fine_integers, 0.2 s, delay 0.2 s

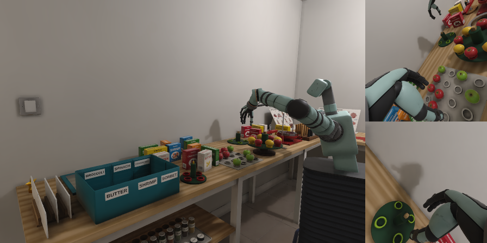R 706 -276 252, -1 0 -100, 98 -18 -1, 51, tips 13 8 104, 18 71 105, 3 72 105. L 517 257 273, 0 0 -100, -82 57 0, 57, tips 13 -4 104, 18 -74 106, 4 -74 106. Base. Camera 103 1594 479, 56 -82 -15, -83 -56 1
70596,-27611,25151,-24084,-19998,141,5121,1261,753,10431,1765,7081,10518,303,7188,10500,51734,25718,27311,14506,-27827,34,5716,1285,-446,10450,1775,-7410,10561,379,-7435,10554,0,0,0

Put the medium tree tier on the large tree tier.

76027,-29245,16554,-24706,-19342,20,5132,1262,725,10432,1769,7000,10518,301,7191,10497,52258,30172,27244,15616,-27233,39,5712,1280,-488,10449,1772,-7429,10560,384,-7432,10553,-8,-15,-1
